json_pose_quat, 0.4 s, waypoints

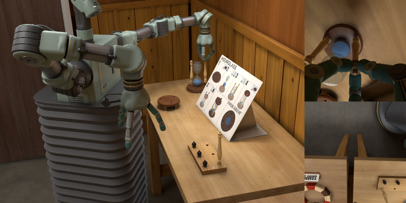R 360 -375 1119, 0 0 -100, 0 100 0, 142, tips 0 -82 147, 71 41 147, -71 41 147. L 377 748 982, 0 0 -100, 88 47 0, 8, tips 0 12 145, 11 -6 145, -10 -6 145. Base. Camera 751 -1375 1710, -29 86 -42, 95 29 -6
{"right": {"position": [0.360, -0.375, 1.119], "rotation": [0.001, 0.000, -1.000, -0.001], "gripper": 0.142, "thumb": [0.000, -0.082, 0.147], "index": [0.071, 0.041, 0.147], "middle": [-0.071, 0.041, 0.147]}, "left": {"position": [0.377, 0.748, 0.982], "rotation": [0.002, -0.515, -0.857, -0.001], "gripper": 0.008, "thumb": [0.000, 0.012, 0.145], "index": [0.011, -0.006, 0.145], "middle": [-0.010, -0.006, 0.145]}, "base": [0.000, 0.000, 0.000]}

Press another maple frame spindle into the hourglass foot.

{"left": {"position": [0.375, 0.744, 0.978], "gripper": 0.029, "thumb": [0.000, -0.016, 0.126], "index": [-0.022, 0.014, 0.116], "middle": [0.023, 0.014, 0.114]}}
